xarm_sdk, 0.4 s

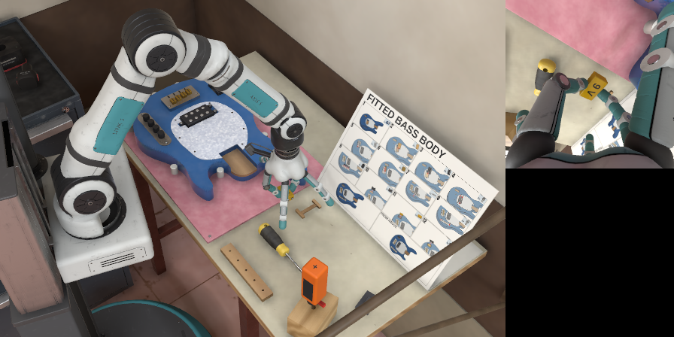R 529 27 71, 0 -1 -100, 99 -13 0, 88, tips 0 -18 146, 113 -37 129, 13 17 149, -69 95 129, -113 -37 129. Base. Camera 119 -973 1354, 21 64 -74, 94 -33 -2
arm.set_servo_cartesian([529.5, 27.0, 70.5, 179.8, 0.3, 82.7])
arm.set_gripper_position(475)
arm.move_thumb(0.0, -17.8, 145.7)
arm.move_index(113.2, -36.9, 128.8)
arm.move_middle(12.6, 17.3, 149.3)
arm.move_ring(-69.0, 94.7, 129.3)
arm.move_little(-112.7, -36.7, 129.0)
base.move(0.0, 0.0, 0.0)

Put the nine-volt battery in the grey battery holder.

arm.set_servo_cartesian([521.5, 125.6, 82.0, 179.6, -0.1, 84.4])
arm.set_gripper_position(395)
arm.move_thumb(0.0, -12.7, 143.2)
arm.move_index(112.9, -36.5, 129.3)
arm.move_middle(9.2, 8.6, 145.4)
arm.move_ring(-69.0, 94.7, 129.2)
arm.move_little(-112.8, -36.7, 128.6)
